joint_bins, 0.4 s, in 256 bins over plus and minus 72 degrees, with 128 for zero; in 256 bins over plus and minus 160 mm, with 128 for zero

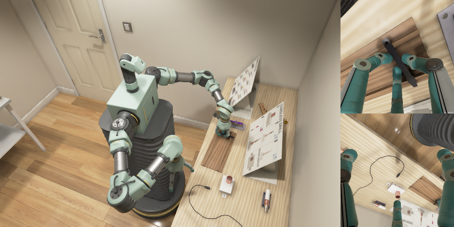R joints 100 67 -82 133 -119 124 114, 343 -303 1067, 0 0 -100, 0 100 0, 142, tips 0 -82 147, 71 41 147, -71 41 147. L joints 69 35 -86 91 -138 98 108, 513 191 821, 0 0 -100, 15 99 0, 20, tips 0 18 147, 15 -9 147, -16 -9 147. Torso joints 394. Base. Camera 560 -822 2101, -26 63 -73, 95 30 -8

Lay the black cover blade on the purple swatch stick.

128 128 128 128 128 128 128 255 128 128 128 128 128 128 128 128 128 128 128 128 128 128 128 128 23 128 128 128 127 129 128 132 130 128 128 128 128 128
